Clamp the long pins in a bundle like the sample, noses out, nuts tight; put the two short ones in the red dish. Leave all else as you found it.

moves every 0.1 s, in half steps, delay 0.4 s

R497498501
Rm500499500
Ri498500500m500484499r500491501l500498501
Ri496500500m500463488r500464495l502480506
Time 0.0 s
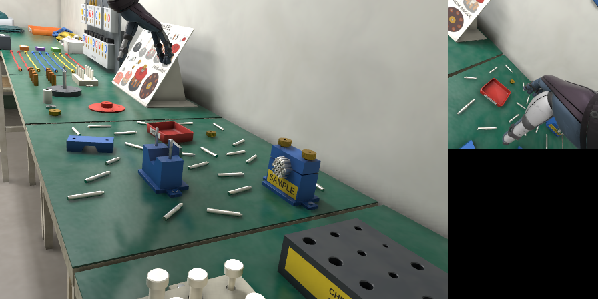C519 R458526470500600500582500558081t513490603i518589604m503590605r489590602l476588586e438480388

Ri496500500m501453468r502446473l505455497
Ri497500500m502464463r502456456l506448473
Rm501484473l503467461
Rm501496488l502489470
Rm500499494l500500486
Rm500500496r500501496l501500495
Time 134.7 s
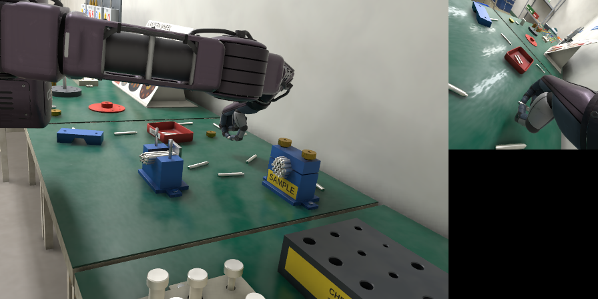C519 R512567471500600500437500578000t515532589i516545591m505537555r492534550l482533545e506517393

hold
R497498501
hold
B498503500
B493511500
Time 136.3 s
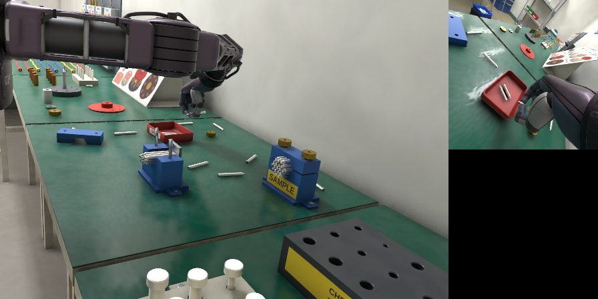C519 R483562492500600500437500578000t515532589i516545591m505537553r492536547l482535543e477514414

hold
hold
Ri504482485
hold
hold
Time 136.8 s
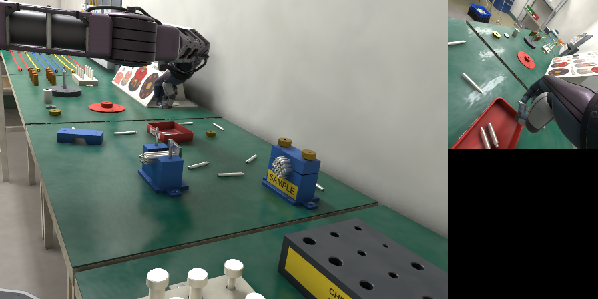C519 R466562504500600500437500578000t515532589i516545591m505537553r492536547l482535543e461514426

hold
hold
R498488493
R496478482501500498500
R496468456503502497500
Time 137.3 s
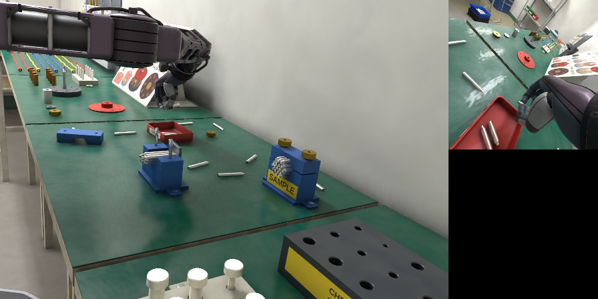C519 R467562503500600500437500578000t515531589i516545591m505537553r492536547l482535543e461514425

R494468429504504495500
R495472397504506493500e511476379
R495478378507506492500e501478359
R493484365507508492500e488486348
R492488360508508490500e472496345
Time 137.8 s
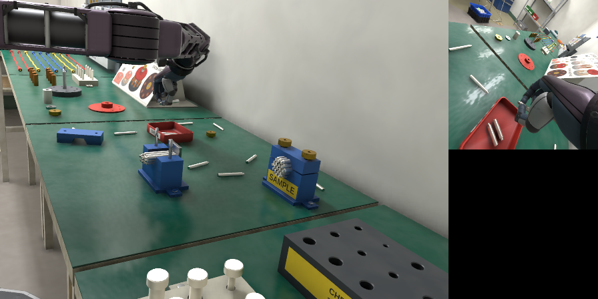C519 R467558497501600501438500578000t515531589i516545591m505537553r492536547l482535543e462512420

R491490362508510490500e456498348
R491490362506510487500e442502354
R491490362506510489500e428506362
R493490363506508489500e416510373
R496494368505506491500e409508387
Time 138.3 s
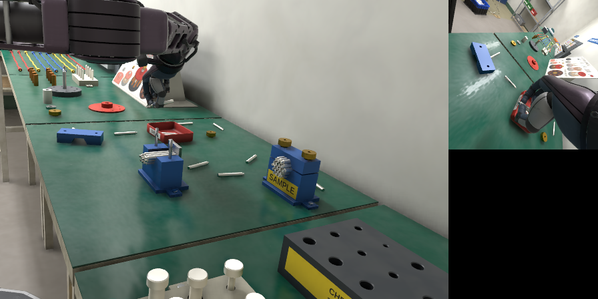C519 R467553466510599507443500582000t515531589i516545591m505537553r492536547l482535543e461507385

R498498379503506492500
R508512406502504494500
R517528438501502496500
R518530470
R513522494
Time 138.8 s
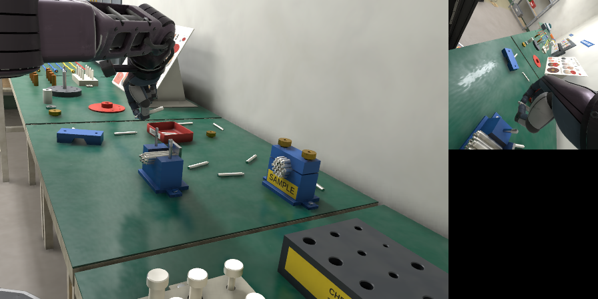C519 R466551432520597512450499586000t515532589i516545591m505537553r492536547l482535543e443509352

R507514504
hold
R501502503
hold
hold
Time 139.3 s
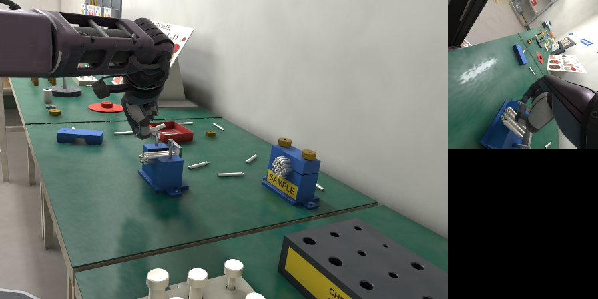C519 R469556421522597513451500587000t515532589i516545591m505537553r492536547l482535543e434511343

R499500502
Rt502516491i504482485
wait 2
R503510503t501512495i503486489
R504520506t501507497i502489492r500501499
R506524506t501504499i502492494
R505518504t500502500i501494496
R503512503t500502500i501495497
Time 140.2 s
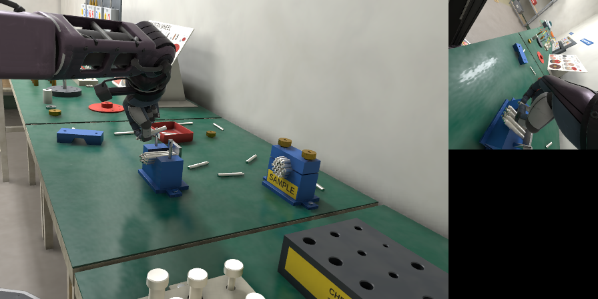C519 R469557421523597513451500587000t515531589i516545591m505537553r492536547l482535543e435512344

R501506503t500502500i501497498r500499501
R501504503t500502499i500498498m500500501r500499502l501500501
Ri500499499m500500503r500499503l501499502
Rt500502499r500499503l501499502
Rt500501499m500499504l500499502
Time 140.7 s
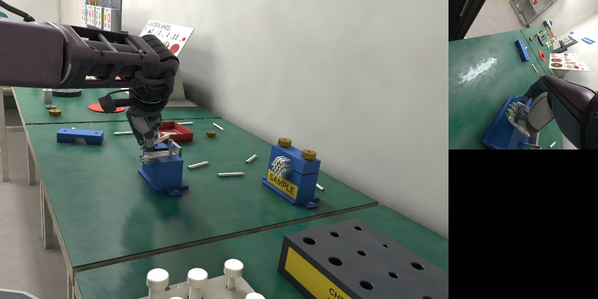C519 R471562422522597513451500587000t515529591i516545591m505537553r492537547l482535543e436513345

Ri500499500r500499502l500499502
Rm500500503r500499502l500500502
Rt500501500m500500502l500500502
Ri500501500r500500502
R499502502t500498500i499504500m500500502r500500502l500500501
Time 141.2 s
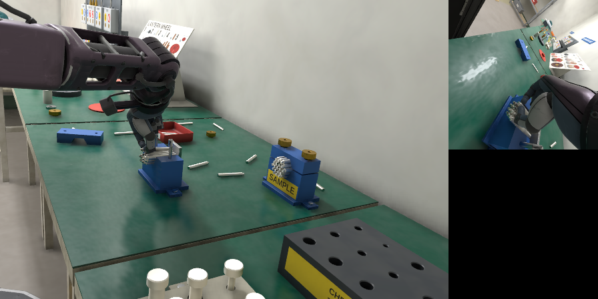C519 R471563422523597513451500587000t515529591i516546591m505537556r492535550l482534545e436513345

Rt500495500i499508500l500499502
Rt500494500i499509500m500500502r500500502
R496492501t500494501i499506501m500500502l500500501
R491478497r500500502l501500501
R491462497500510500500
R491452501499526502500t500501500
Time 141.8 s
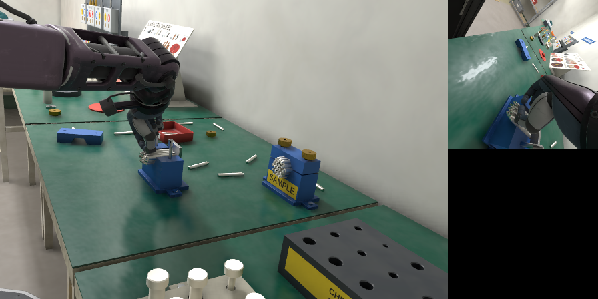C519 R471563422523597513451500587001t515529590i515549591m505537560r492534553l482533548e436513345

R499452510499546504500t500501500
R514458522498562506500
R526472530497574508500
R531484534499580508500
R533492534502582507500e526486523
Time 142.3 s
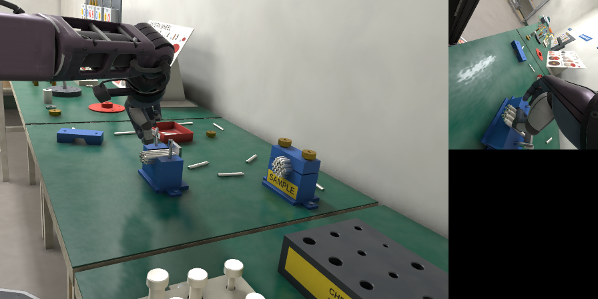C519 R470557421523597511458500591010t515523591i514555592m505536562r492534556l483533550e434512343

R531496534502582507500e531482527
R529496533504582508500
R528498530504582506500
R528498529505582504500
R528500529507582504500
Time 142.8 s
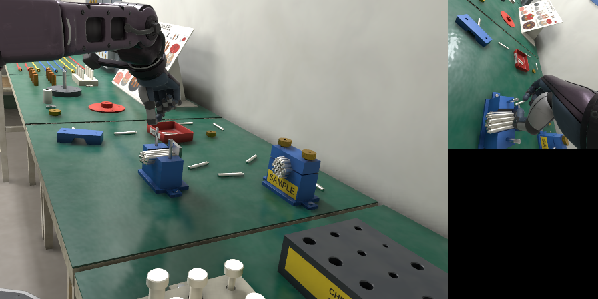C519 R476550427519598496518500598009t515524591i514555592m505536562r492534556l483533550e437509346

R528502529507582504500e545472566
R526506528507582504500e541448573
R525506527508582503500e536432582
R525510525508582501500e530430592
R525516525506580500500e524432597
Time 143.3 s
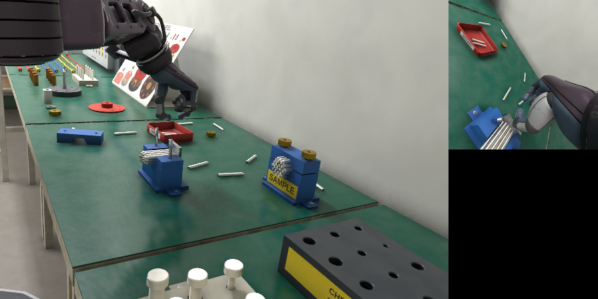C519 R483550434508599490577500564009t515524591i514555592m505536562r492534556l483533550e448506357

R526522523507582498500e519438608
R522526522507580498500e512448609
R519532519508576496500e506460608
R515534518506568496500e503476598
R512534515503556497500e500486587
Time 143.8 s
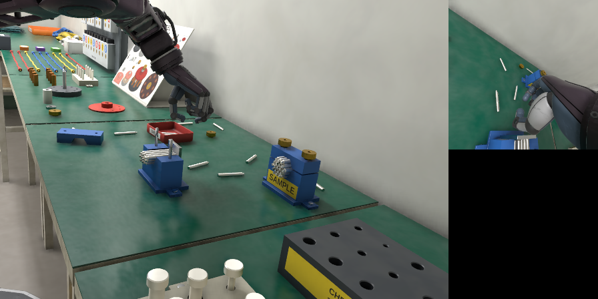C519 R490553441499600493600501499009t515524591i514555592m505536562r492534556l483533550e456491379

R509528511503540497500e499494567
R506520508501522498500e498498544
R503512505501510498500e499502523
R499508504500504500500e501504511
R497504501500502500500e501504504
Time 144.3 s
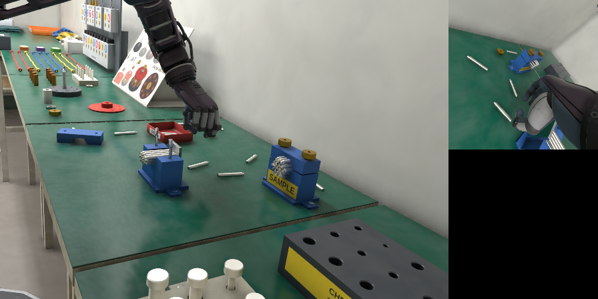C519 R495561445499600499581500441009t515524591i514555592m505536562r492534556l483533550e458482404

R497502501
hold
hold
R502518507
R507536511
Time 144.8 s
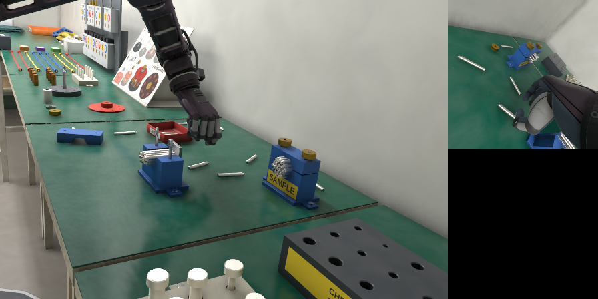C519 R496565447500600500574500432009t515524591i514555592m505536562r492534556l483533550e458482410

R512552515
R512554515
R506546513
R502532507
R499518504
